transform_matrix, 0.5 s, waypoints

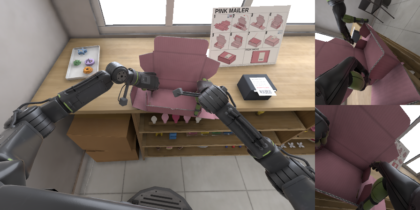R 520 -103 876, 21 -1 -98, 98 -8 21, 96, tips 15 -27 115, 21 117 118, 4 117 119, -13 117 115, -28 112 97. L 572 105 845, 49 0 -87, -10 99 -6, 0, tips 11 -40 123, 17 -51 125, 6 -45 63, -10 -43 56, -22 -42 51. Base. Head 8 53. Camera 92 11 1370, 60 8 -80, 14 -99 0
right matrix: 0.079 0.975 0.205 0.520 0.997 -0.078 -0.015 -0.103 0.002 0.206 -0.979 0.876; gripper: 0.096; thumb: 0.015 -0.027 0.115; index: 0.021 0.117 0.118; middle: 0.004 0.117 0.119; ring: -0.013 0.117 0.115; little: -0.028 0.112 0.097
left matrix: -0.866 -0.096 0.491 0.572 -0.112 0.994 -0.004 0.105 -0.488 -0.058 -0.871 0.845; gripper: 0.000; thumb: 0.011 -0.040 0.123; index: 0.017 -0.051 0.125; middle: 0.006 -0.045 0.063; ring: -0.010 -0.043 0.056; little: -0.022 -0.042 0.051
base: 0.000 0.000 0.000
head: 0.141 0.924

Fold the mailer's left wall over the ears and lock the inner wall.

right matrix: 0.079 0.975 0.208 0.525 0.997 -0.078 -0.015 -0.104 0.001 0.208 -0.978 0.871; thumb: 0.015 -0.025 0.116; index: 0.021 0.111 0.121; middle: 0.004 0.114 0.120; ring: -0.013 0.110 0.120; little: -0.028 0.108 0.100
left matrix: -0.876 -0.088 0.474 0.570 -0.098 0.995 0.005 0.107 -0.472 -0.042 -0.880 0.829; thumb: 0.019 -0.070 0.108; index: 0.023 -0.020 0.107; ring: -0.010 -0.044 0.056; little: -0.021 -0.041 0.051
head: 0.143 0.922
